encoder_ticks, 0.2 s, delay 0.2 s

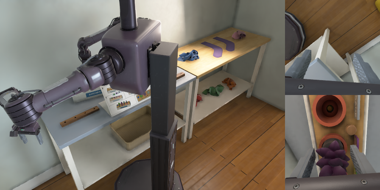R joints 78 38 -103 68 -68 -1 74, 553 -275 118, 0 0 -100, -73 69 0, 62. L joints 78 64 -98 92 -71 -5 43, 463 369 156, 0 0 -100, 96 28 0, 75. Torso joints 864. Base. Camera -375 843 985, 34 -73 -59, -92 -39 -4
2940,2485,880,2823,1275,2033,2889,62,2941,2781,934,3091,1235,1986,2535,75,864,0,0,2048

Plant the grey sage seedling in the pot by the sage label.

2985,2521,881,2880,1239,2041,2909,62,2937,2780,932,3089,1240,1985,2534,75,867,0,0,2048
